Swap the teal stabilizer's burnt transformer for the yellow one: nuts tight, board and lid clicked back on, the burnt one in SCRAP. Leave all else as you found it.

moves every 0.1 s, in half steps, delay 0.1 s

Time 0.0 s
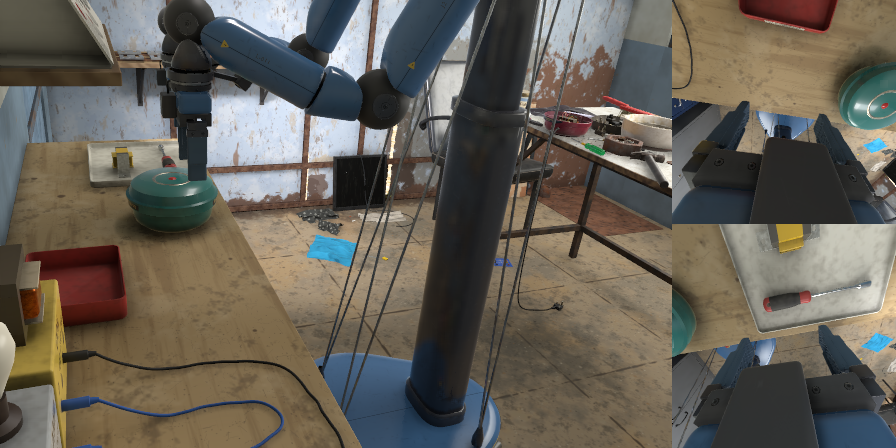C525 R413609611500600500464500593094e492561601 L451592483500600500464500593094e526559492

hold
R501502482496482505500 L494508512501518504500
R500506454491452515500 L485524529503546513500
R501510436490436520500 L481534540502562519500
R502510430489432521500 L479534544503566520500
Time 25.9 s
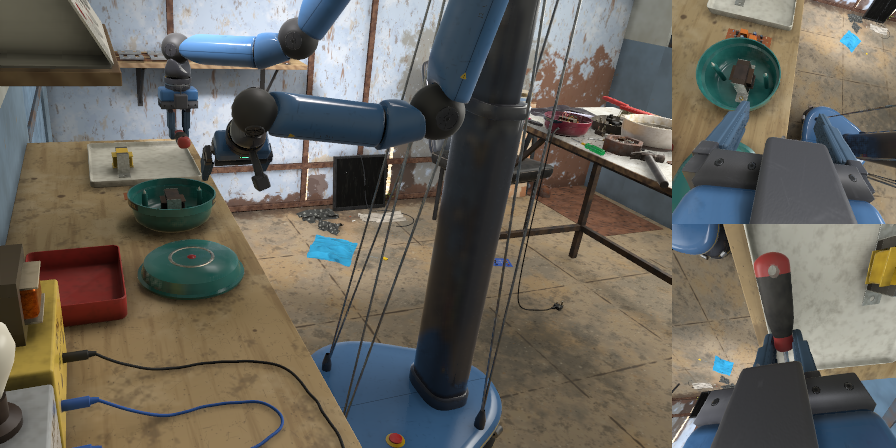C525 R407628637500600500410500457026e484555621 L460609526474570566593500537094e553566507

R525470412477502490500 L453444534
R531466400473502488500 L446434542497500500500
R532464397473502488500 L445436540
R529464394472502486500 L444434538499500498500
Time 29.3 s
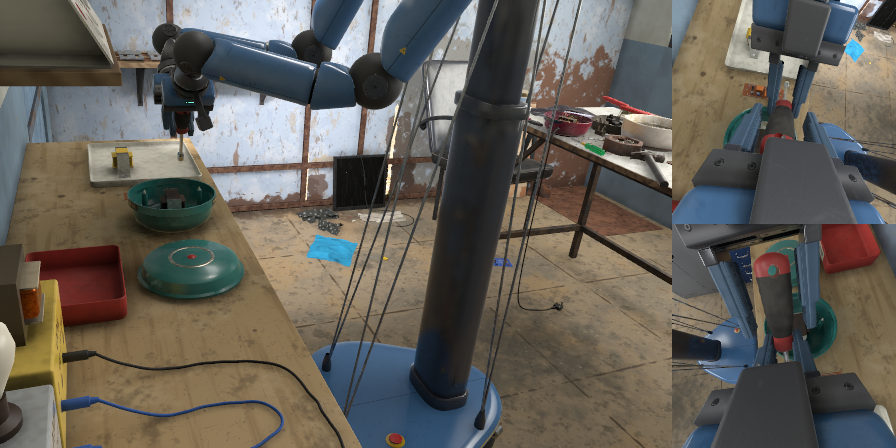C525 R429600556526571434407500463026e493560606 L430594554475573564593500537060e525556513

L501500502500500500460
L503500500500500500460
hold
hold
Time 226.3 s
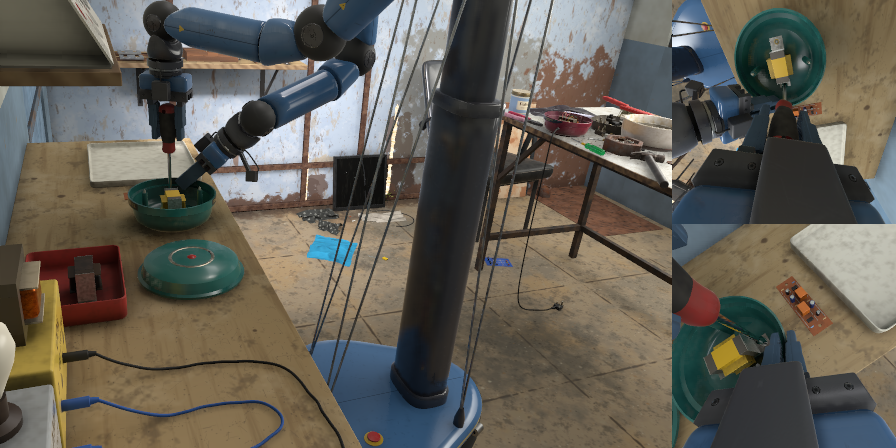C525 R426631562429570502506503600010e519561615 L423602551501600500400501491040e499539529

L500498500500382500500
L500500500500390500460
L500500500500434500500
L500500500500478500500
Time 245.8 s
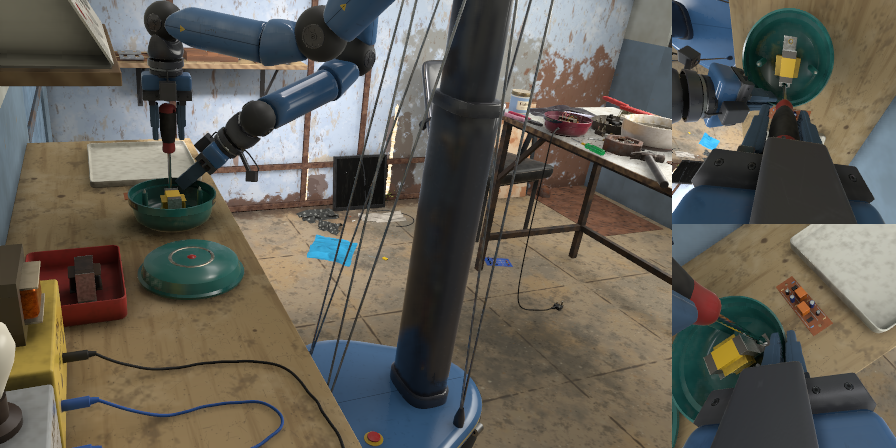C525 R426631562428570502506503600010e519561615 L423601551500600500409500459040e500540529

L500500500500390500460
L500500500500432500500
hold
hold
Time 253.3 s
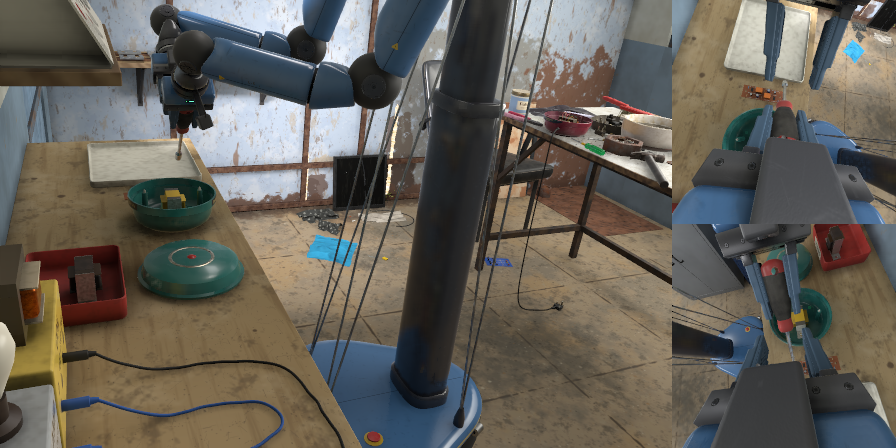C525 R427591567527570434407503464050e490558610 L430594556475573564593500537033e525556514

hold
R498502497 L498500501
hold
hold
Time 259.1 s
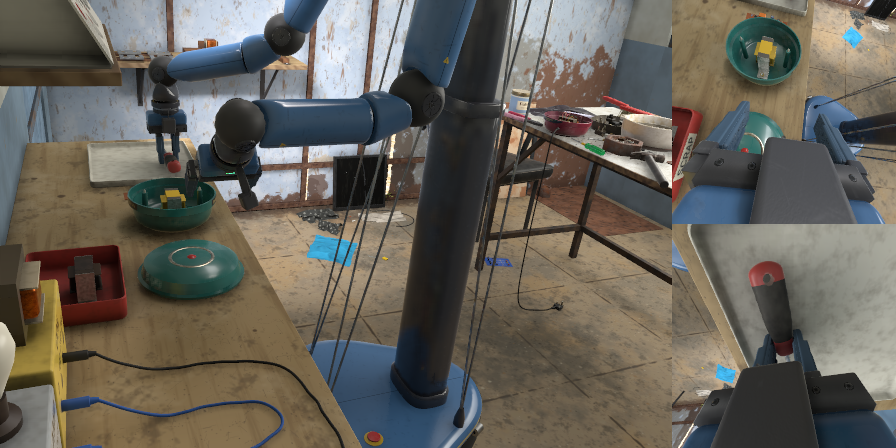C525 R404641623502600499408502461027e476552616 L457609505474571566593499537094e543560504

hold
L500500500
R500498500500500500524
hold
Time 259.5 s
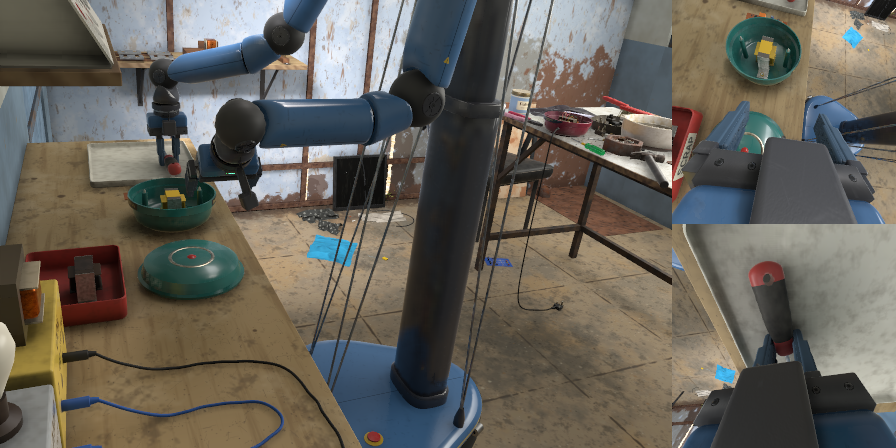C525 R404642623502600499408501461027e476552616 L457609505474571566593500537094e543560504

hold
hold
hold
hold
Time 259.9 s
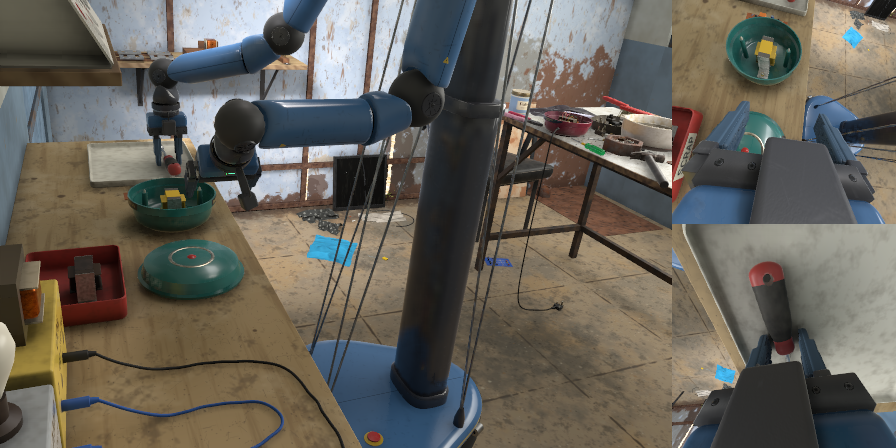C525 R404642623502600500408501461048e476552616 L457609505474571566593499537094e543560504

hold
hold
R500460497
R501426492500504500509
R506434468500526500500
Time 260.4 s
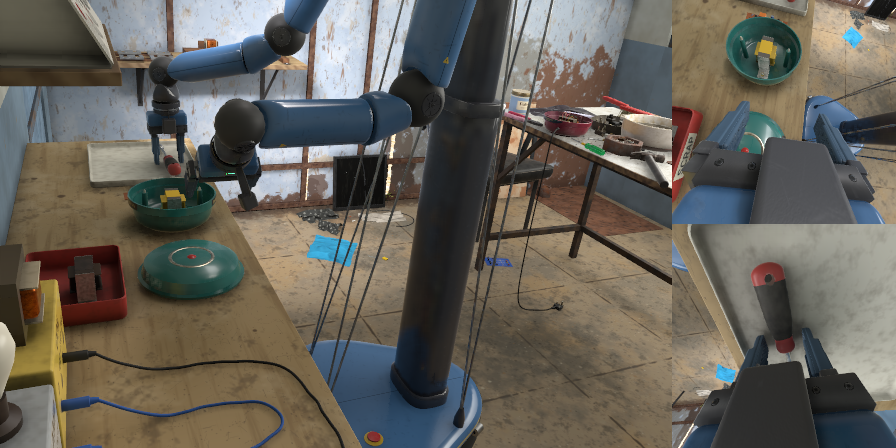C525 R404638623502600500408501461051e478553616 L457609505474571566593499537094e543560504

R509456443500554500500
R510478424500574500500
R511494410500584500500
R509498404500590500500
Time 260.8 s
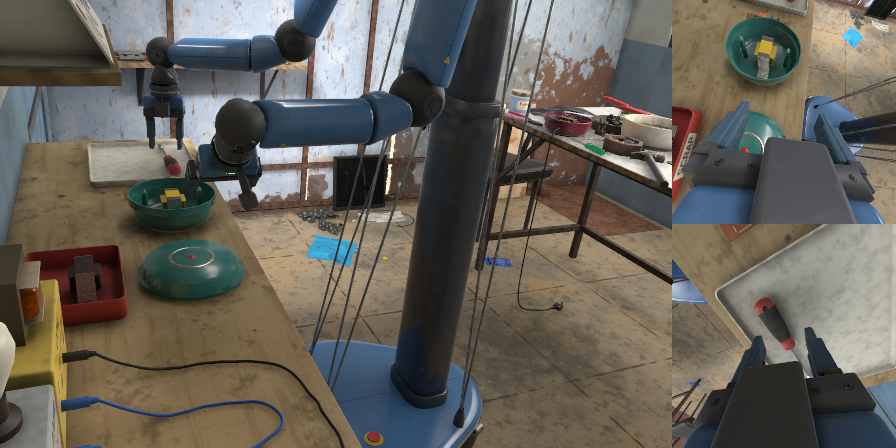C525 R405628611501600499400501496060e483555612 L457609505474571566593500537094e543560504

R509496404499590498500
R512498405497590500500
R513498406498590501500
R513498406500590500500
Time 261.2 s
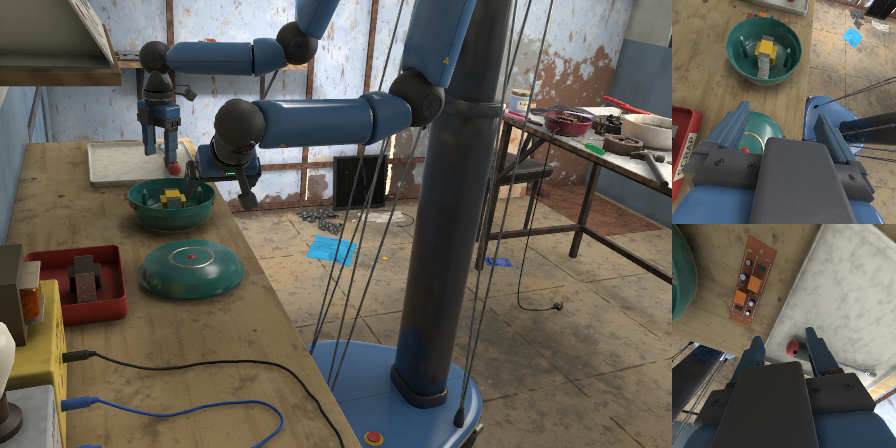C525 R407627590500600499420501560060e485556606 L457609505474571566593499537094e543560504

R510496411499584498500
R506498445497552500500
R502500483
hold
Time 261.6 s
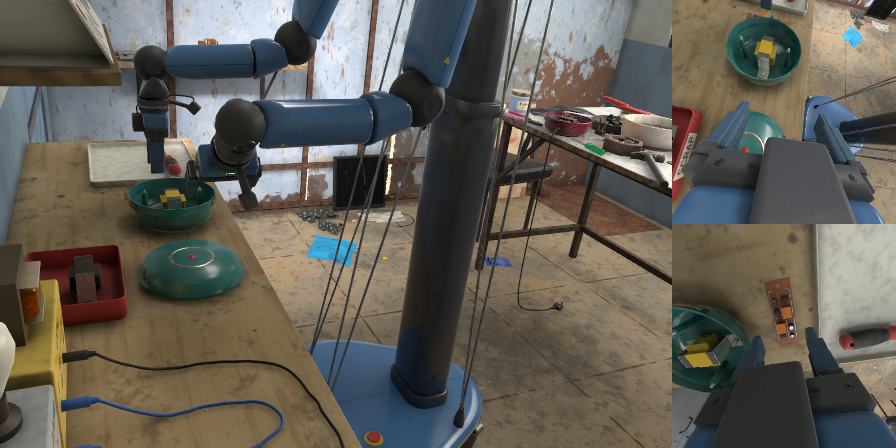C525 R410627572499600499465501594060e484555600 L457609505474571566593499537094e543560504

R500498503500500500500
hold
hold
R494532502500498500497
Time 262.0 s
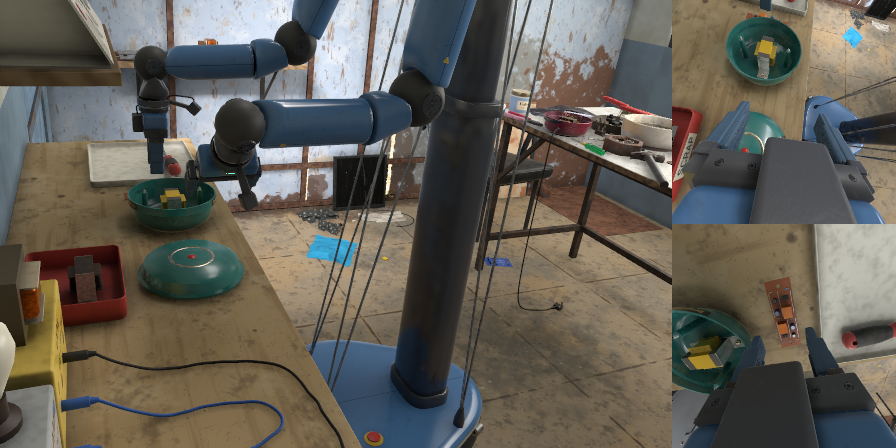C525 R410627573499600499466501594060e484555600 L457609505474571566593500537094e543560504

R490564503502496499500
R490562503
R493548501501498502500
R497536500
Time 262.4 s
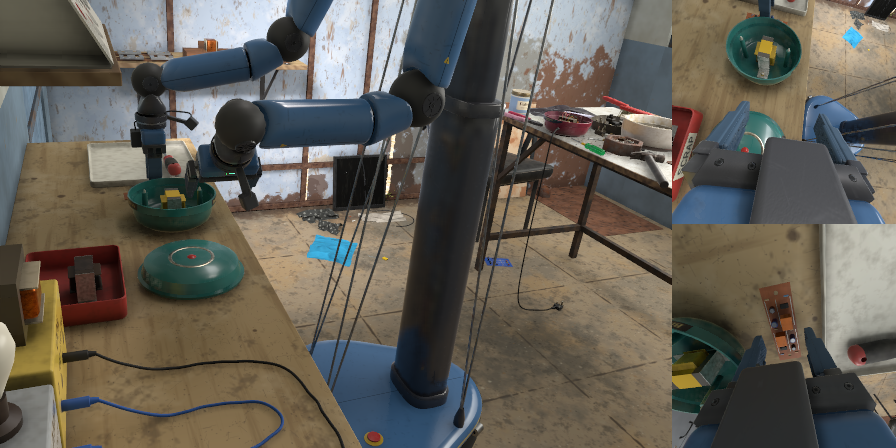C525 R408637573500600500464500593057e479553599 L457609505474571566593500537094e543560504

R500526500
R500512500500500500500
hold
R500500500
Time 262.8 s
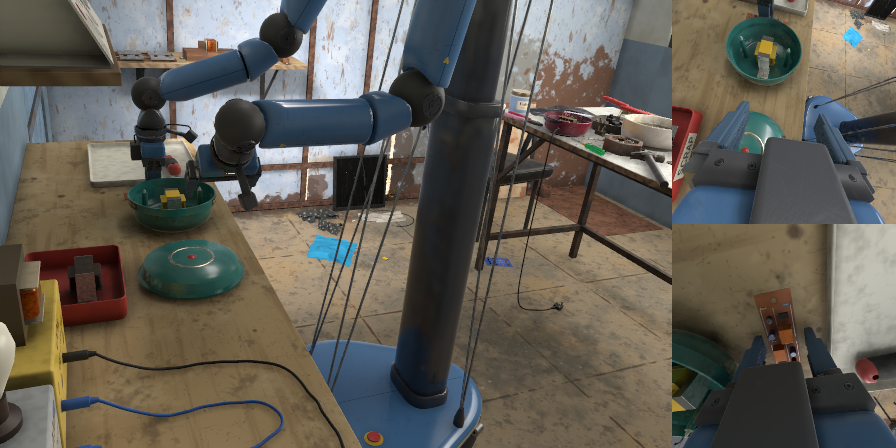C525 R408643573500600500463500593057e476551597 L457609505474571566593500537094e543560504

R500500500500500500460
R500500500500500500460
R500500500500500500460
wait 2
R500500500500500500460
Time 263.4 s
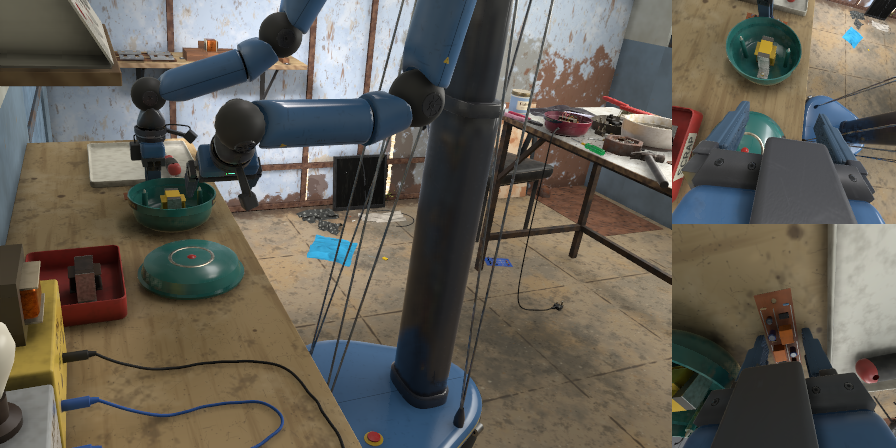C525 R408643573500600500463500593043e476551597 L457609505474571566593500537094e543560504

R500500500500500500490
R501500502500500500490
R501500502500500500490
R500500500
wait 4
R500456500
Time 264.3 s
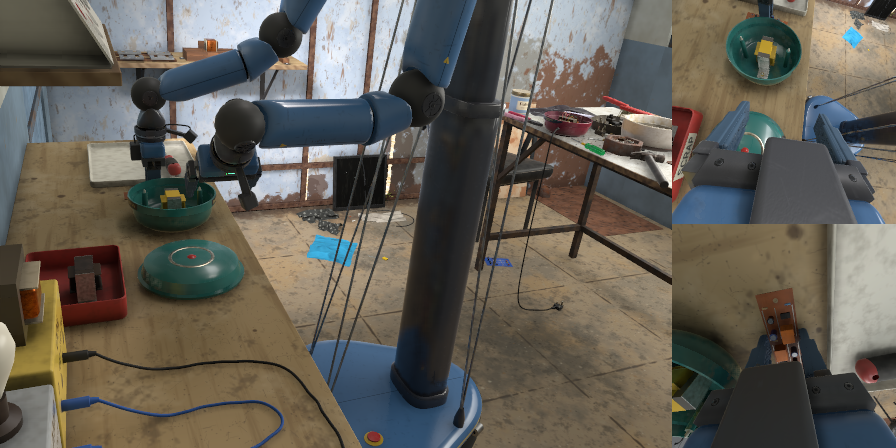C525 R408643573500600500463500593042e476551597 L457609505474571566593500537094e543560504

R502414499
R506404495
R512416486
R524446466
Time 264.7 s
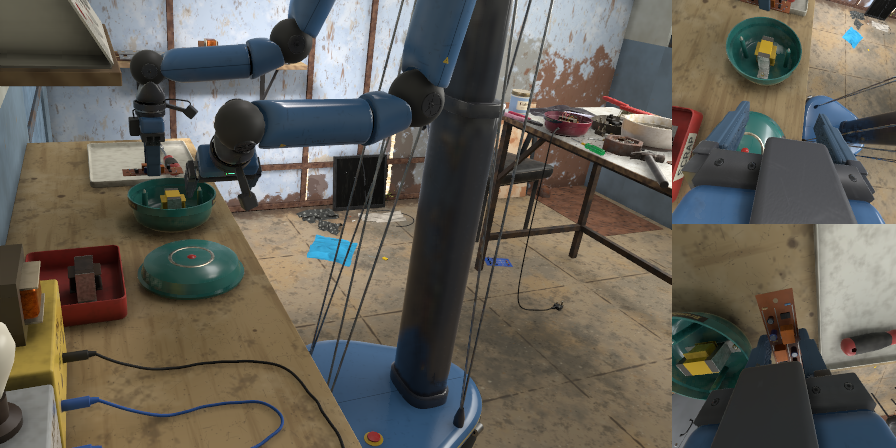C525 R408627572499600500463500593042e482554599 L457609505474571566593499537094e543560504

R536474449
R542488437500502500500
R545494435
R545496435499502498500
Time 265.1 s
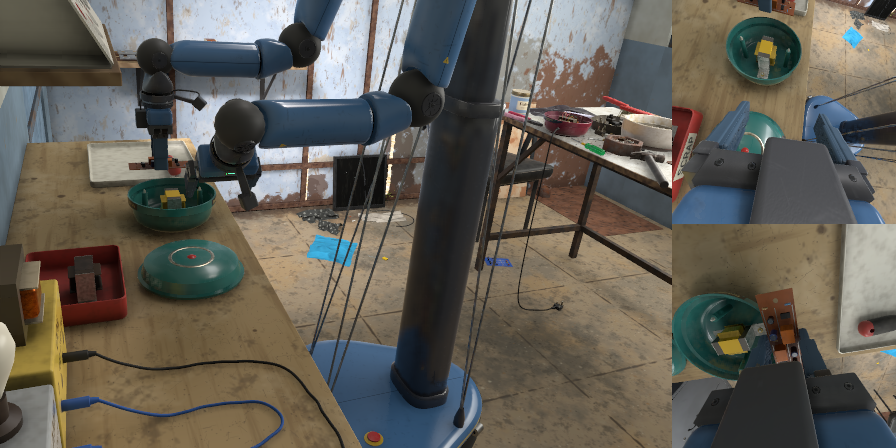C525 R416621560499600500464499593042e487555597 L457609505474571566593499537094e543560504

R543496439499502498500
R526496462
R509498488
hold
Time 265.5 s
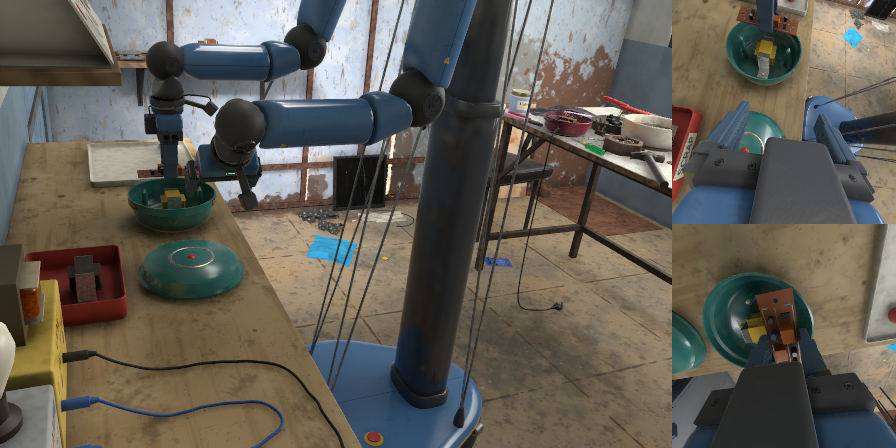C525 R424620550500600500465500594042e490556594 L457609505474571566593500537094e543560504

hold
hold
hold
hold
hold
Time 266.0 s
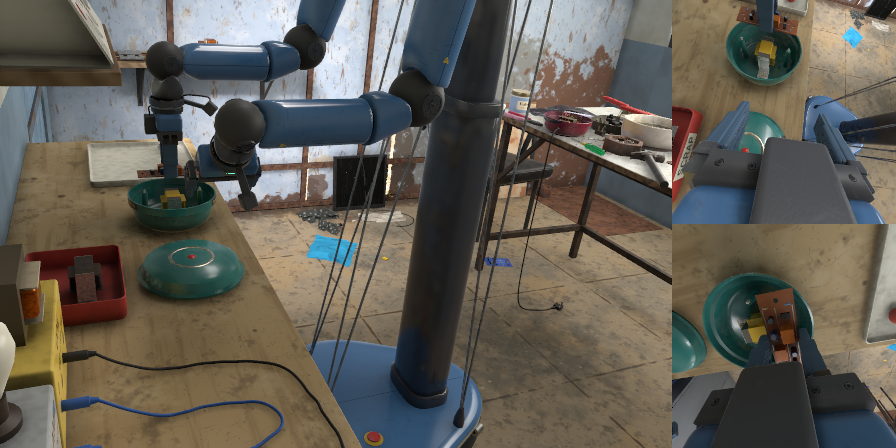C525 R423620550500600500465500594042e490556594 L457609505474571566593499537094e543560504

hold
hold
hold
R508502478
R515506458
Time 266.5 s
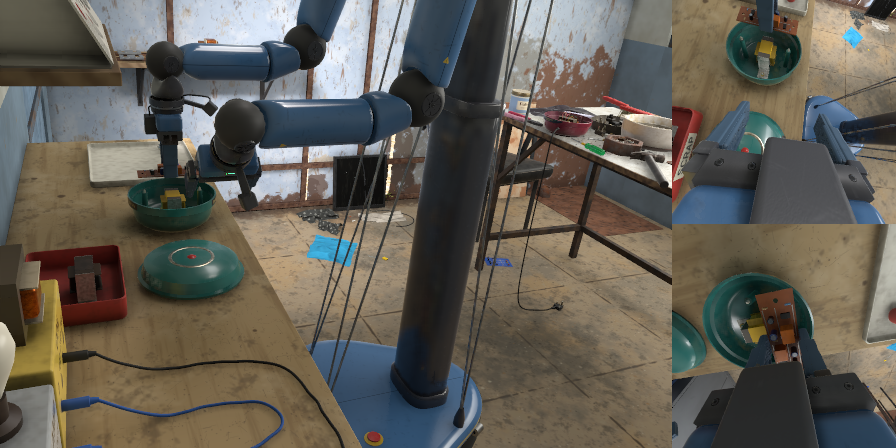C525 R424620550500600500465500594042e490556594 L457609505474571566593499537094e543560504

R516510455500502503500
R515512463
R510516480
R502518493
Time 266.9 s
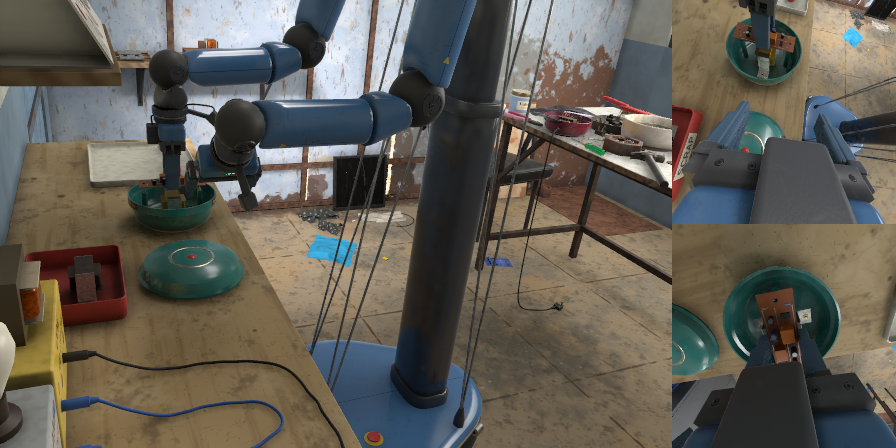C525 R427623540499600500466500594042e489555591 L457609505474571566593499537094e543560504

R500516500
R500510503
R500506503
R500502500
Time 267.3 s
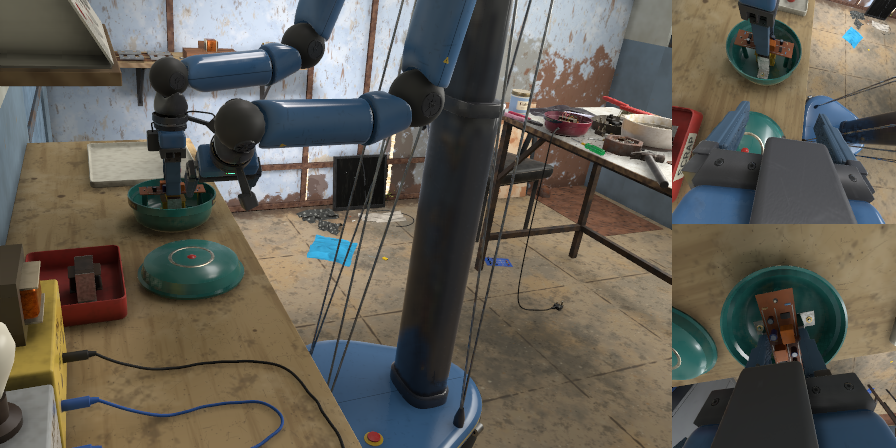C525 R427626540499600500466500594042e489555590 L457609505474571566593499537094e543560504

hold
hold
R500504500
R500508500
R500512500
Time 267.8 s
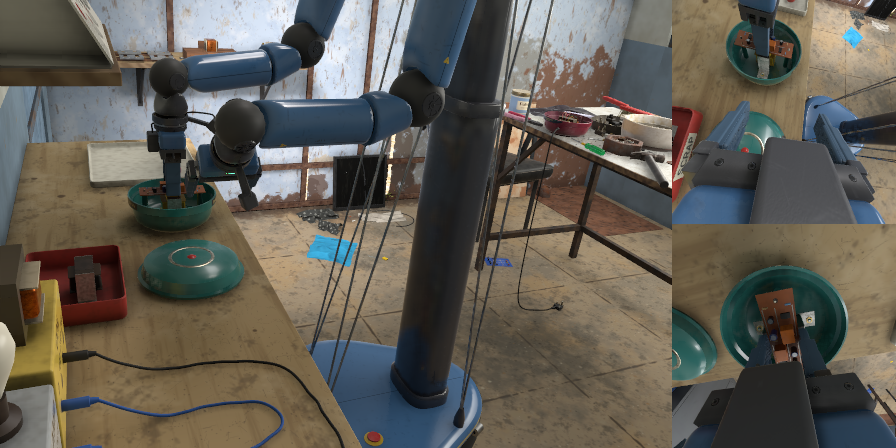C525 R427626540499600500466500594042e489554590 L457609505474571566593500537094e543560504

R500516500
R500520500
R501522502
R500524500
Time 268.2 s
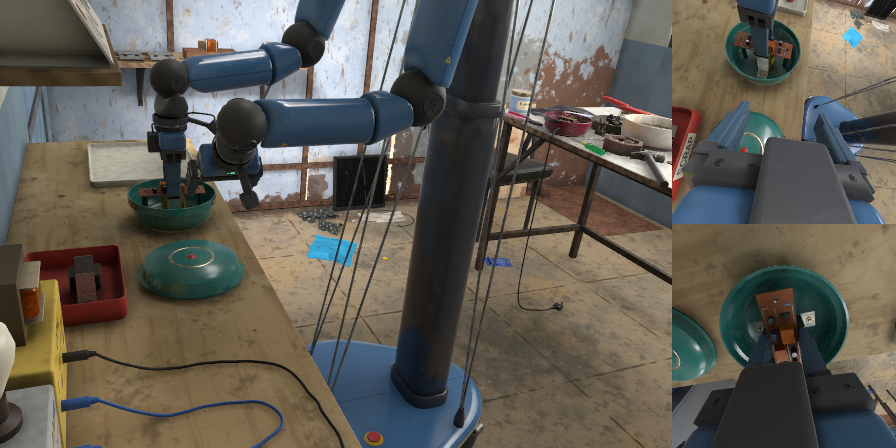C525 R427627540499600500466500594042e488554590 L458608505474571566593500537094e543560504

hold
R500526500
hold
hold
R500516500
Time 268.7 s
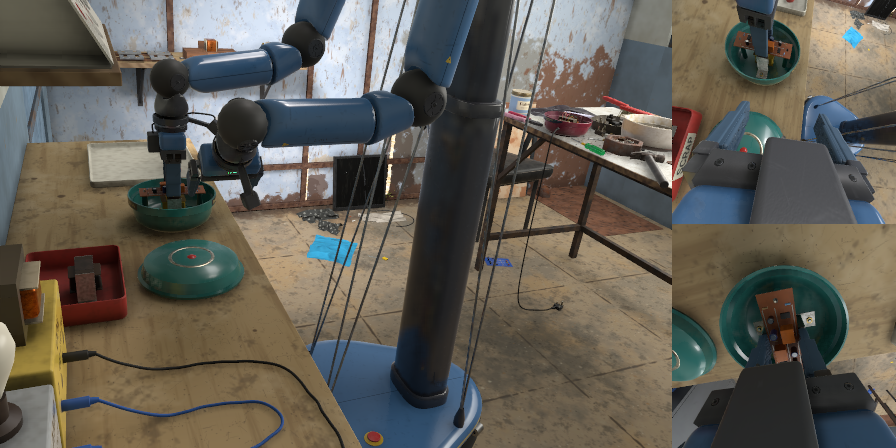C525 R427627540499600500466500594042e488554589 L458608505474571566593500537094e543560504

R501508502
R500502500
R500498500499500498515
hold
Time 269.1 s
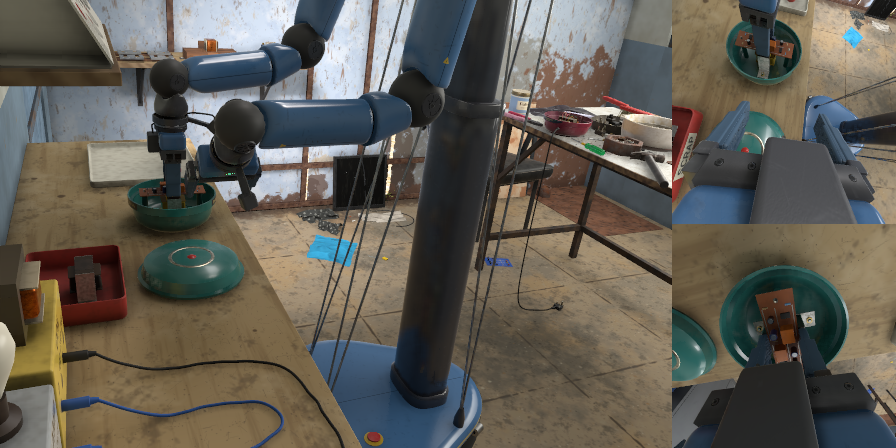C525 R427627540499600500466500594042e489555590 L457609505474571566593499537094e543560504

R500498500500500500500
hold
hold
hold
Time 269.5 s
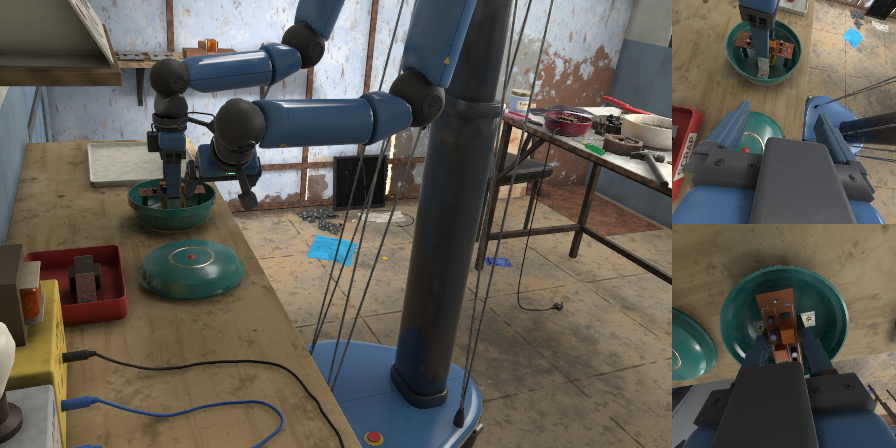C525 R427627540499600500466500594057e489555590 L457609505474571566593500537094e543560504

hold
hold
R500474500 L501498456488500497500
R500448497500496500538 L503496412475500491500
R507448482496476501500 L503494396471500489500
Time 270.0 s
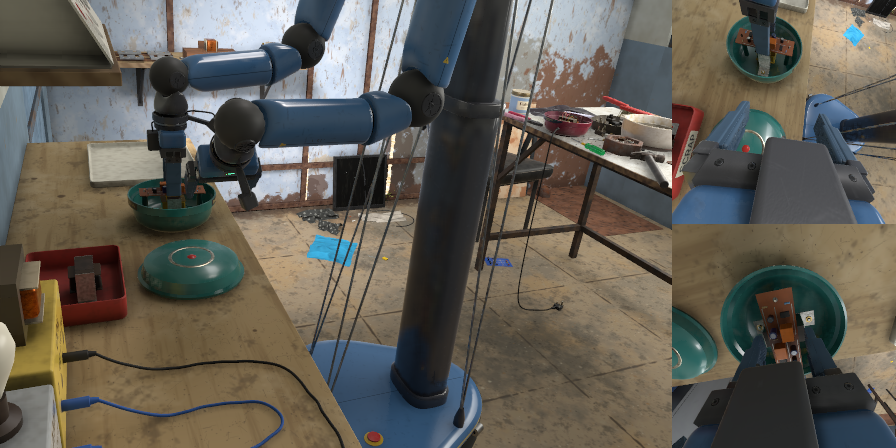C525 R427624540499600500466500594057e489555590 L458609501475573563593500537094e542560503

R513462467491454505500 L504494398470500488500
R519472453486432505500 L504494398470500488500
R522476443485416507500 L506494397470500488500
R522478437483412508500 L505492395470500488500
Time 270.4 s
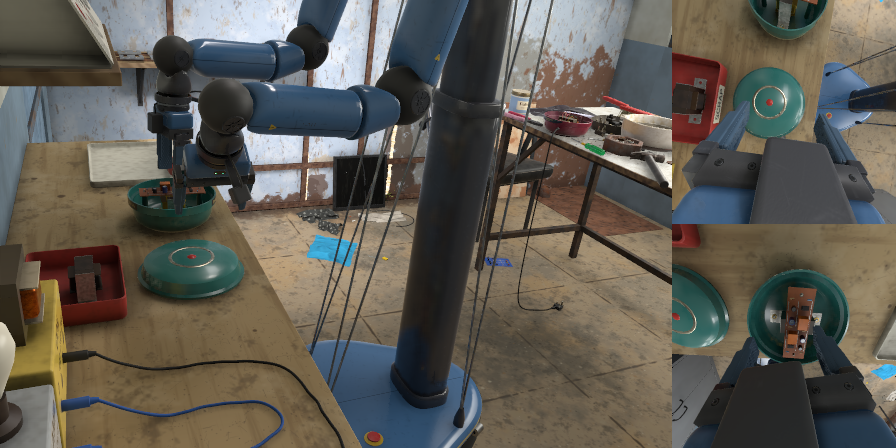C525 R429615534498600493437504578086e491555590 L458607478482587546593500537094e535558497

R524478436482412509500 L504492404473500488500
R525478438481412507500 L502496440484500492500
R525478438482412506500
R526478439483410508500
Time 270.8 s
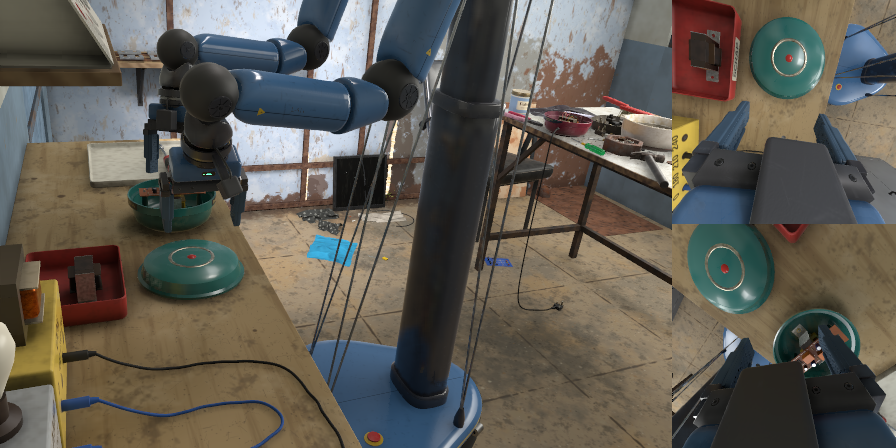C525 R435610520502598478402506520094e491555588 L459606459489595530593499537094e529555491

R526478445483416508500 L500498503498500501500
R516488468488450504500
R505496491496484501500 L500500500
hold
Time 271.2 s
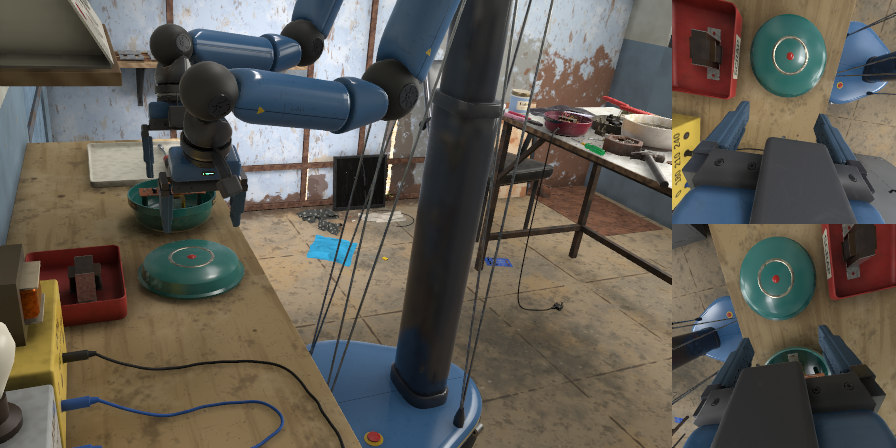C525 R439606508511595471407500464094e488552583 L459606459488595529593500537094e529555491

R498498501
hold
hold
R500504500 L500504500
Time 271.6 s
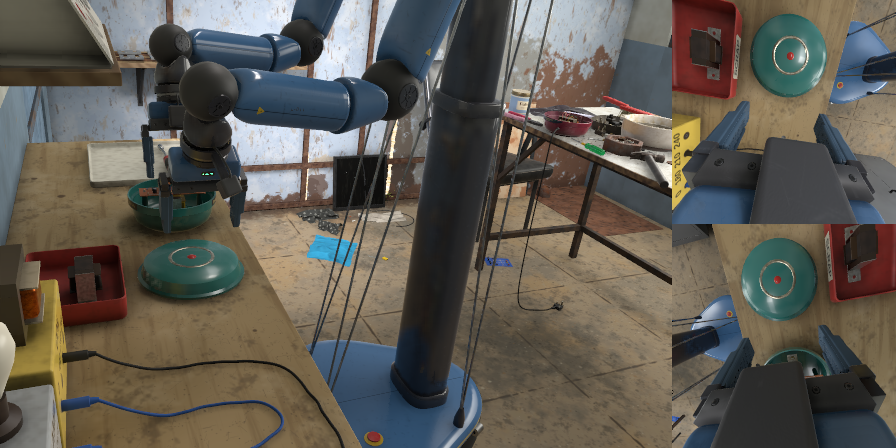C525 R439606509512595471407500463094e488552583 L459606459488595529593500537094e529555491

R500518500e501518502 L500518500e500518500
R500534500e501536502 L500534500e500536500
R501544502e501544502 L501544502e500544500
R500544500e501542502 L500544500e500542500
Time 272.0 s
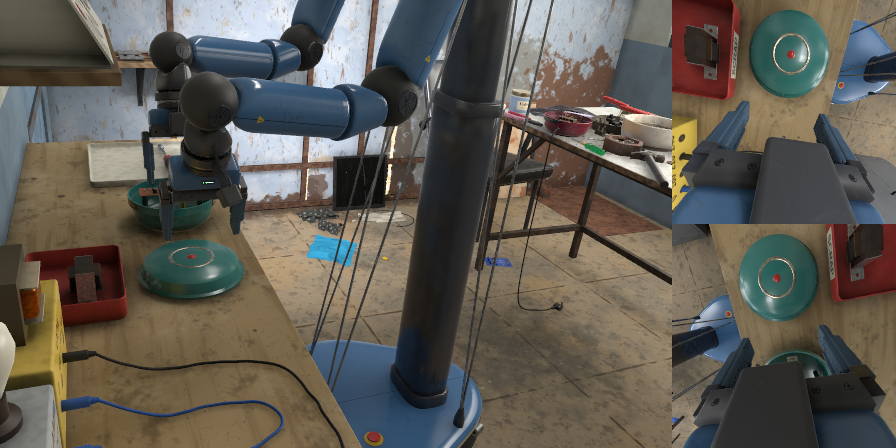C525 R440610509512595471407500463094e488556583 L459610459488595529593500537094e529559491

R500538500e500542500 L500538500e500540500
R500524500e500532500 L500522500e500530500
R500506500
hold
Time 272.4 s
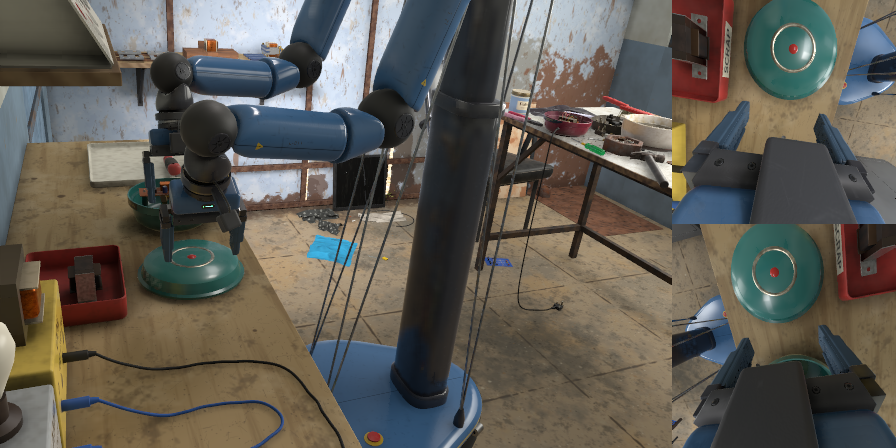C525 R439619509512595471407500463094e488564583 L459619459489595529593500537094e529567491

hold
hold
hold
R500528500505500504500 L500526500495500496500
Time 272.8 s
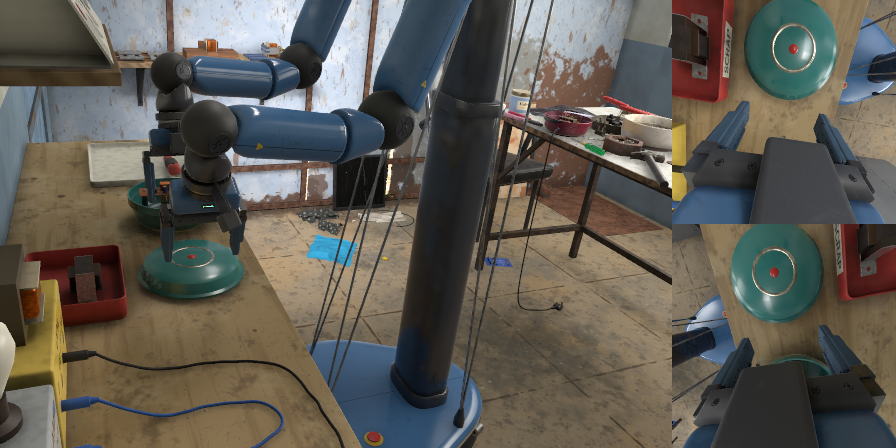C525 R439618509512595471407500463094e488564583 L459618459488595529593500537094e529567491

R500554500511500504500 L502552499489500496500
R500560500512500506500 L502562499486500495500
R500554500512500506500 L500558500488500497500
R500534503 L500534500493500498500
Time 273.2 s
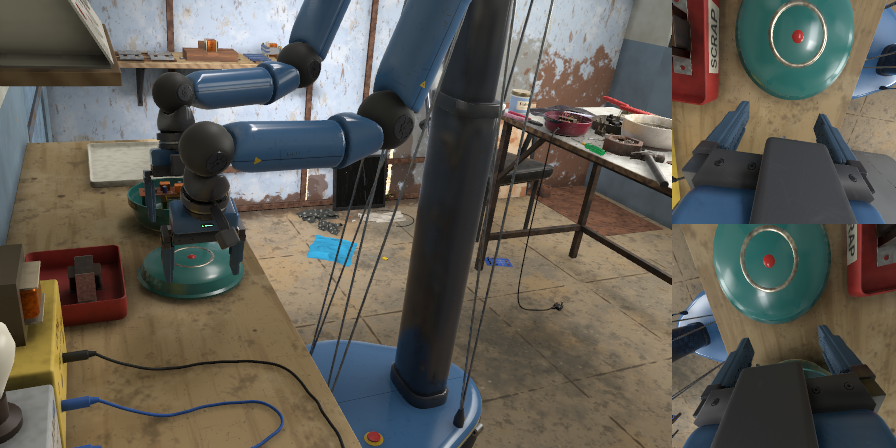C525 R439629508508597479407500463094e488563581 L459629459492597521593500537094e529568492

R500510503
R501500502
hold
hold
